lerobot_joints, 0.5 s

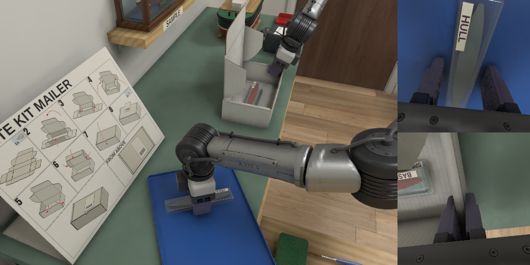R joints 112 -3 -126 97 88 -49 85, 506 86 858, 33 9 -94, 26 -96 0, 9. L joints 80 83 -93 77 92 -77 -137, 428 667 819, 0 0 -100, -75 66 0, 51. Torso joints 382. Base. Camera 158 1059 1451, 42 -62 -66, -82 -57 0
{"right_j1.pos": 112.5, "right_j2.pos": -2.5, "right_j3.pos": -126.1, "right_j4.pos": 96.7, "right_j5.pos": 87.8, "right_j6.pos": -48.8, "right_j7.pos": 84.8, "right_grip.pos": 10, "left_j1.pos": 80.2, "left_j2.pos": 82.9, "left_j3.pos": -93.4, "left_j4.pos": 77.0, "left_j5.pos": 91.6, "left_j6.pos": -77.1, "left_j7.pos": -137.3, "left_grip.pos": 55, "t1.pos": 381.6, "forward.pos": 0.0, "left.pos": 0.0, "turn_left.pos": 0.0}

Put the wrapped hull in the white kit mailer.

{"right_j1.pos": 112.5, "right_j2.pos": -2.6, "right_j3.pos": -126.1, "right_j4.pos": 96.7, "right_j5.pos": 87.9, "right_j6.pos": -48.9, "right_j7.pos": 84.7, "right_grip.pos": 7, "left_j1.pos": 80.1, "left_j2.pos": 82.9, "left_j3.pos": -93.4, "left_j4.pos": 77.1, "left_j5.pos": 91.6, "left_j6.pos": -76.9, "left_j7.pos": -137.2, "left_grip.pos": 29, "t1.pos": 381.7, "forward.pos": 0.0, "left.pos": 0.0, "turn_left.pos": 0.0}
